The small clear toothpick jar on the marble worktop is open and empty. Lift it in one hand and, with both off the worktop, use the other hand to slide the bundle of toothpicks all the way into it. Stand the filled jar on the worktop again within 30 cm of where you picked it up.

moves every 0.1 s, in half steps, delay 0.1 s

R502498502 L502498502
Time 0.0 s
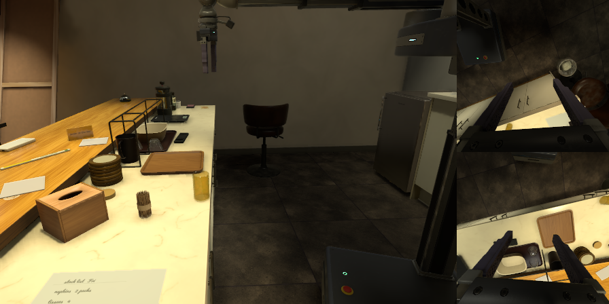C520 R483516521500600500471500404080e509454521 L579517337500600500471500404080e594454357

R500498498498498502500 L495498506
R501498492498496502500 L485498511500500502500
R502498476494488503500 L462498522499498506500
R502498458491478505500 L432496537501496510500
R502496444487470509500 L409496549501496512500
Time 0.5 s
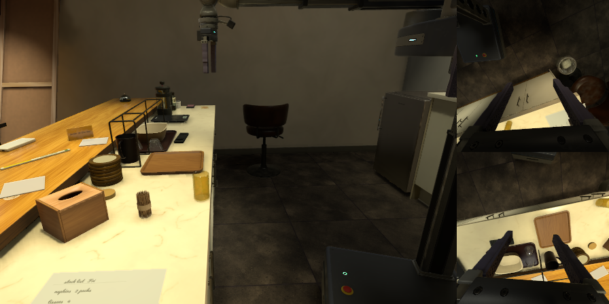C520 R484516518499600497476497403080e509454520 L574517339498600500472499404080e592454359

R502496436487468511500 L396496556501496512500
R503494434487468511500 L391494559501496514500
R503494432487466511500 L391494559503494514500
R503492432487466513500 L393494560503494514500
R505490432486466515500 L394492558503496514500
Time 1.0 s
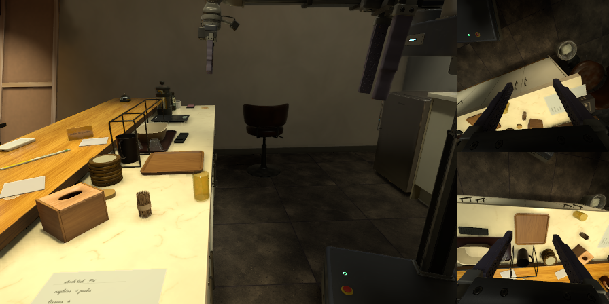C520 R484516501493599485505485401080e514454513 L548516353487599501477498403080e577454368

R503490432486466515500 L391492559503496514500
R503488432486468515500 L391490559503496514500
R503488434488468515500 L391490559503496514500
R505486434488468517500 L393490560503496514500
R503484432490468519500 L394488558503494514500
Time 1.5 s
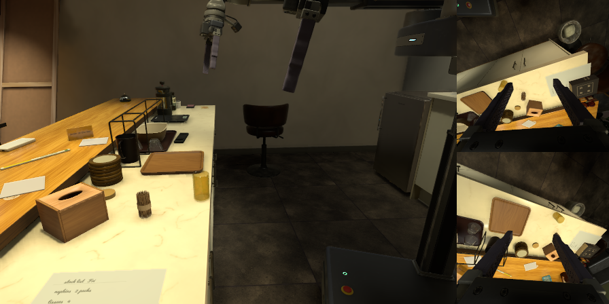C520 R484513484486595472535478409080e518454505 L521515367476597502480497402080e559454378

R503484434490468519500 L394488558503494514500
R505482432490468519500 L393486560505496515500
R505482434490470519500 L393486560505496515500
R505480434490470521500 L394486558503496514500
R503480434492470523500 L394486558503496514500
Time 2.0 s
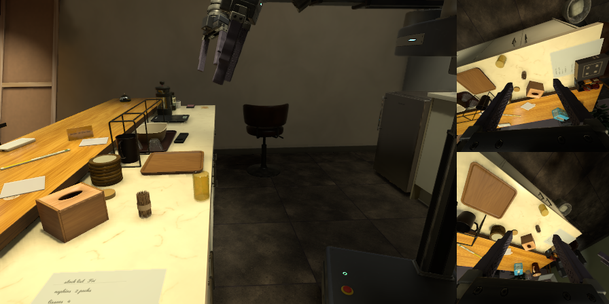C520 R485510467480589460561479424080e522454497 L494513381465594503485498401080e541454388

R503478432492470523500 L393484560503496514500
R503478434492472523500 L394484558503496514500
R505476432492472523500 L391482559503496514500
R505476434493472525500 L394482558505496515500
R504476438494474523500 L402482554505496513500
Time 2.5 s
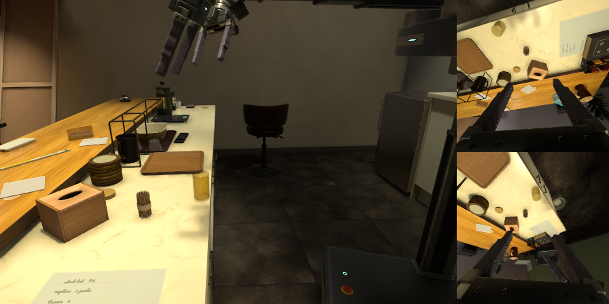C520 R485505450475582448581489443080e526454489 L467510395454589504489498401080e522454399

R504476444494478521500 L411484549503496512500
R504482460494484518500 L434486538501498510500
R502486476497490512500 L461490524
R503492488 L485492513502500502500
R502494498500498502500
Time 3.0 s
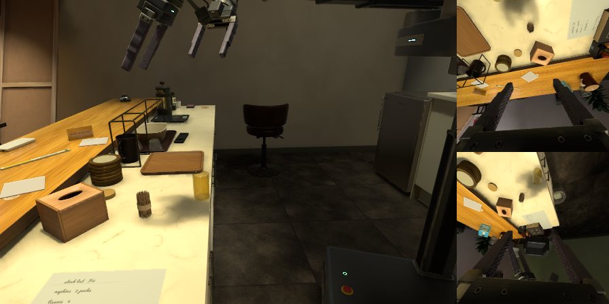C520 R486502439471576441590500456080e529454482 L450507404448585504491499400080e508454407

hold
hold
R502498502
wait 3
R504498502
hold
hold
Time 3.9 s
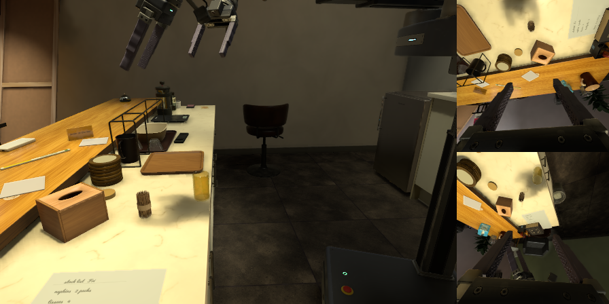C520 R486501439471576441590500456080e529454482 L450507404447585505491500400080e507454407

hold
L502498502
R502504502e500508502 L502504502e500508500
R502512502e502516502 L502512502e500516500
R502524502e500526502 L502522502e502526500
R502532502e500534500 L502530502e502534500
R502542502e500542500 L502540502e500542500
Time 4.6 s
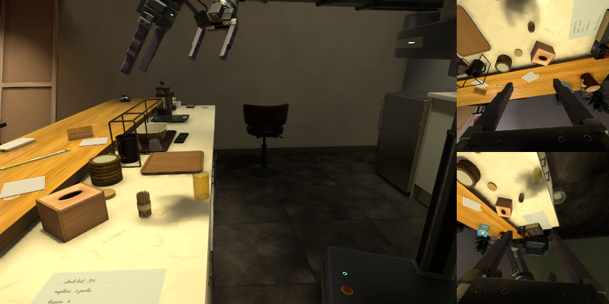C520 R486504439471576441590500456080e529456482 L450510404447585505491500400080e507456407

R502550502e500546498 L502548502e496546500
R502556502e498548496 L502556502e492548501
R502558502e497548494 L502558500e492548501
R502556502e498548496 L502556500e494548499
R502552502e500548498 L502552502e500548500
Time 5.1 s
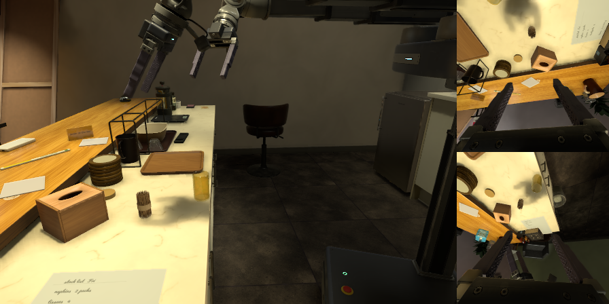C520 R486516439472577442590500456080e528468482 L450522404449586505491500400080e506468407

R502552500e500548498 L502554502e498548500
R502552502e500548498 L502554502e498548500
R502552502e500548498 L502552502e500548500
R502552502e500548500 L502552502e500548500
R502552502e500548498 L502552502e500548500
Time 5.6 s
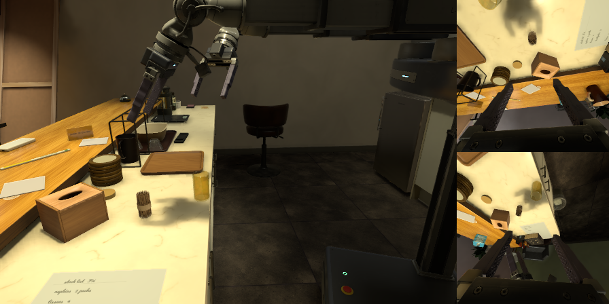C520 R486529439472577443590500456080e528480481 L450534404449586505491500400080e506480407

R502552502e500548498 L502554500e500548500
R502554502e500548498 L502554500e500548500
R502552502e500548498 L502552500e500548500
R502552500e500548498 L502552502e500548500
R502554500e500548498 L502554502e498548502
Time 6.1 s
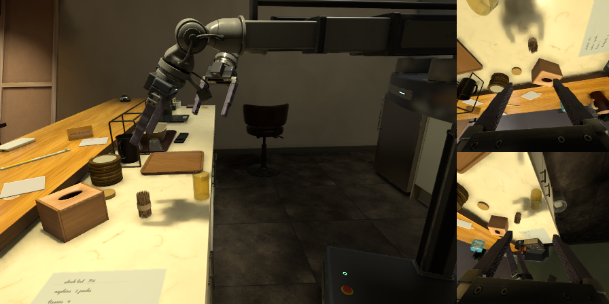C520 R486541439472577443590500456080e528493482 L450547404449586505491500400080e506493407

R502554502e500548498 L502554502e500548502
R502554502e500548500 L502554502e500548500
R502552502e500548500 L502554502e500548500
R502552502e500548500 L502552502e500548500
R502552502e500548500 L502552500e500548500
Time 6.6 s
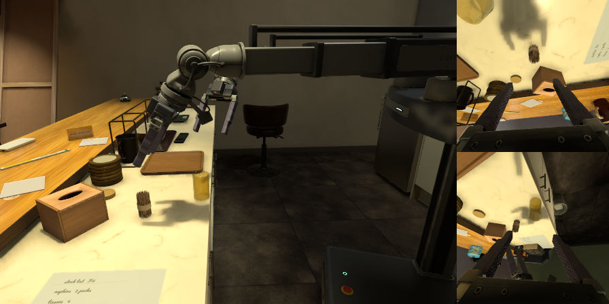C520 R486554439472577443590500456080e528505481 L450560404449586505491500400080e506505407

R502554502e500548500 L502554500e500548500
R502554500e500548498 L502554500e500548500
R502550500e502548500 L502550502e502548500
R502542502e504548504 L502542502e508548501
R502532502e503540506 L502532502e508540501
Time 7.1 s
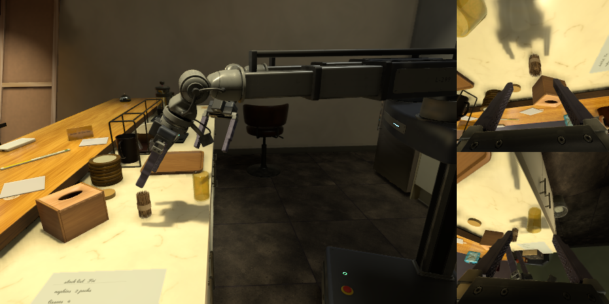C520 R486566439472577442590500456080e528518481 L450572404449586505491500400080e506518407

R502518502e502524502 L502518500e504524500
R502506500e500510500 L502506500e502510500
hold
L502496502
hold
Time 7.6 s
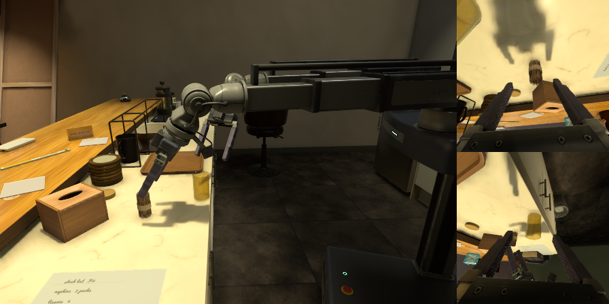C520 R486571439471576441590500456080e529524482 L450577404447585505491500400080e507524407

hold
L498502502498500496475
L496506500499500492500
L490514499498500484500
L488518497498500480500
L488518499498500478500
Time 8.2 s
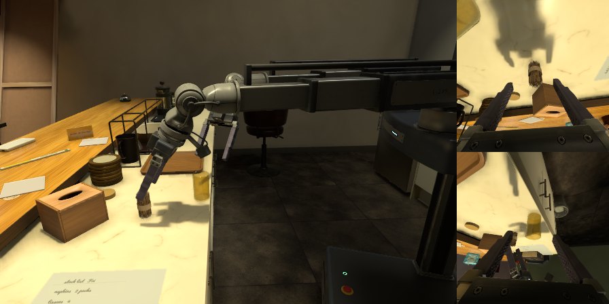C520 R486571439471576441590500456080e529524482 L448579404454589504491500400078e503524407

L490514497498500480460
L494508499499500488465
L498502500499500494500
hold
L502498502500500498500
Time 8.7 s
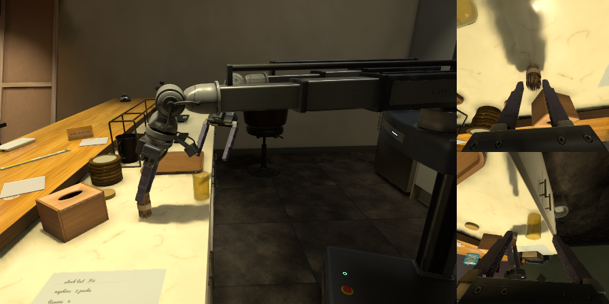C520 R486571439471576441590500456080e529524482 L446583403465593503491500400033e493524407

hold
hold
L502498502500500500496
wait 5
R500496502 L502494502500500504500
R500494500498500502500 L506488503501500510500
R500486498494500503500 L512478501502502522500
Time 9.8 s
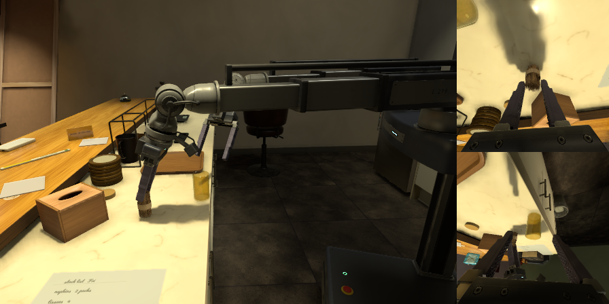C520 R486571439471576441590500456080e529524482 L446583403465593503491500400032e493524407

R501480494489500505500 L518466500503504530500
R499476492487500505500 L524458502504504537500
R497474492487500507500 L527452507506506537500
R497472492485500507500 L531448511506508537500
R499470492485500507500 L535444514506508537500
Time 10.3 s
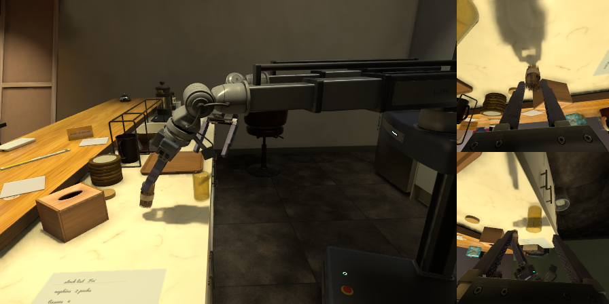C520 R485567437468569435590500456080e530524484 L450575404443582507488501401032e511524405

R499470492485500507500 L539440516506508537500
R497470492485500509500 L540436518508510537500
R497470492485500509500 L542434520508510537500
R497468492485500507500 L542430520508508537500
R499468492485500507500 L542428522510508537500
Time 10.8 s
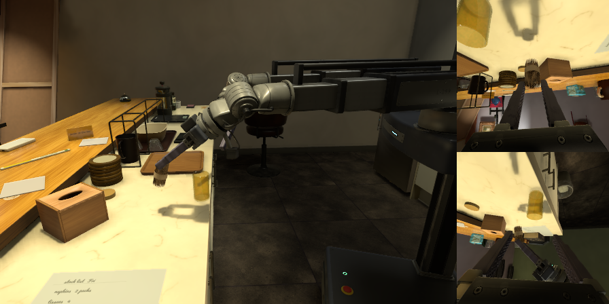C520 R484561435465559427590500456080e531524486 L460561408422560517480502402031e533524404

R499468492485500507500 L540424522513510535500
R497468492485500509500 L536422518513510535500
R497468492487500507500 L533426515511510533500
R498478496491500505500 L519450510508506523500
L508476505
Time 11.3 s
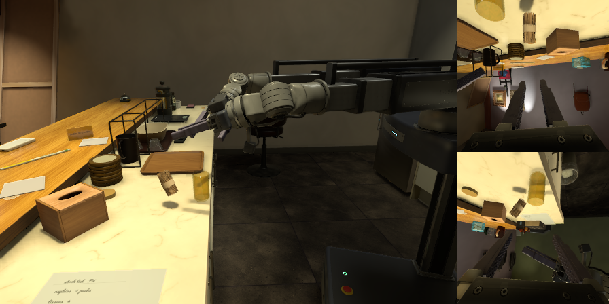C520 R483554432461548421590500456080e532524487 L469544412409532528472504404028e549524403

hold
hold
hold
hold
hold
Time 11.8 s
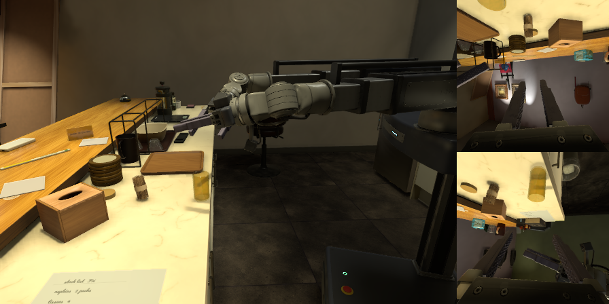C520 R483553432461546420590500456080e533524488 L470541412408528529471504404028e551524403

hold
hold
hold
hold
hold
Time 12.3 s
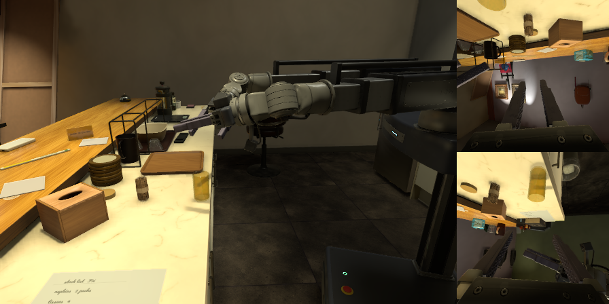C520 R483553432461546420590500456080e533524488 L470541412408528529471504404028e551524403

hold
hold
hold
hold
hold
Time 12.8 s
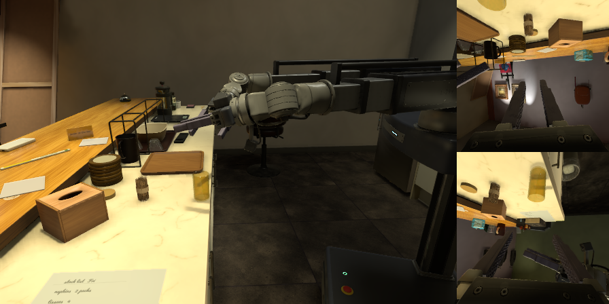C520 R483553432461546420590500456080e533524488 L470541412408528529471504404028e551524403

L502506502500502496520
L498516502499502490500
L487536507498504480500
L475554514497506472540
L460566518495504465540
L447570523494502463536
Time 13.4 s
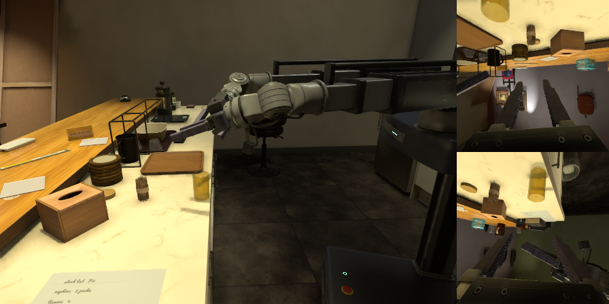C520 R483553432461546420590500456080e533524488 L467548414413539531469507405044e545524402

L437568528492498463500
L433566529492496463500
L433560529489492465500
L437556526487488467500
L447550523485486468500
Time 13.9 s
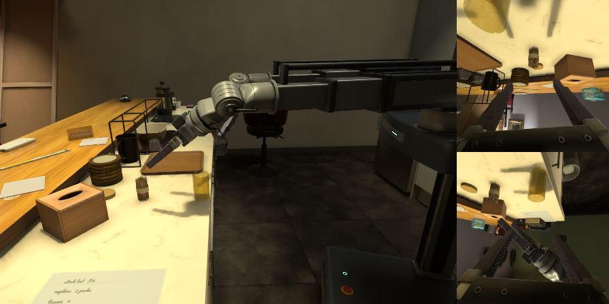C520 R483553432461546420590500456080e533524488 L452565420429565526474510404080e521524409

L458544518485484470500
L475534512485482474500
L487526507486484480500
L498514502489488487500
L500508500493494493500
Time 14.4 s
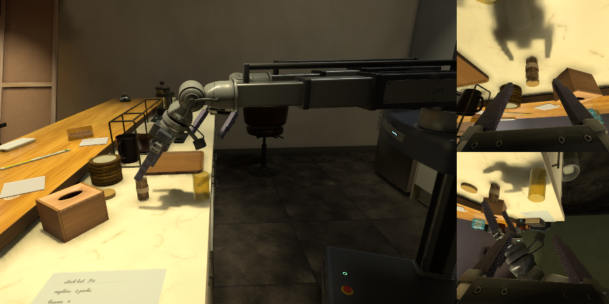C520 R483553432461546420590500456080e533523488 L442575423444583509488503401080e502523421

hold
L502498502
hold
hold
hold
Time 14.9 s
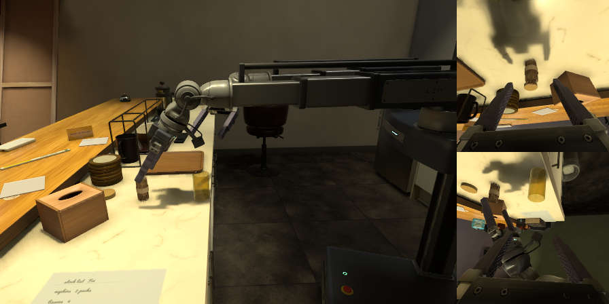C520 R483553432461546420590500456080e533523488 L442577423447584505491500400080e501523423

hold
R505498509 L500502502500500496475
R507498515 L496508504499498492500
R510498521 L491516505498500484500
R510496523 L489520507498500480500
R508496517 L489518505498500478500
R505496511 L491514505498500480460
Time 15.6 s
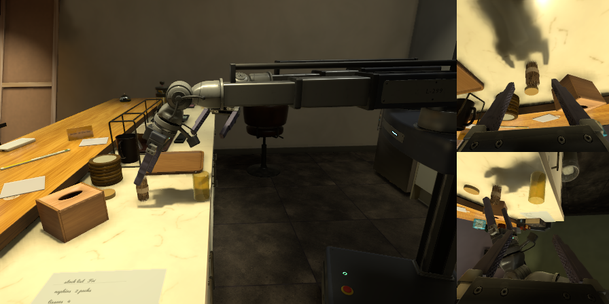C520 R485553436461546420590500456080e534524491 L441580424455589504491500400069e494524424

L496508504499500486500
L498502502
hold
hold
hold
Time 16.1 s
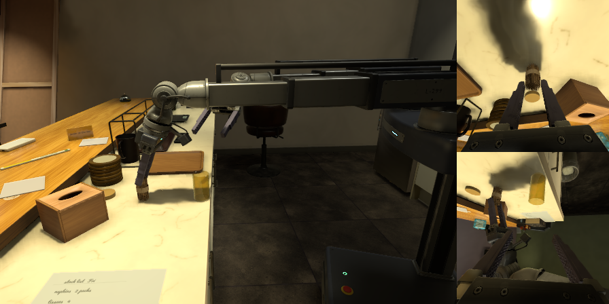C520 R485553437461546420590500456080e534524492 L439582424464593503492500400032e487524425

hold
L502498500500500500497
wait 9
L504494502500500504500
L506488501501500510500
L512478501502502520500
L518468498503504530500
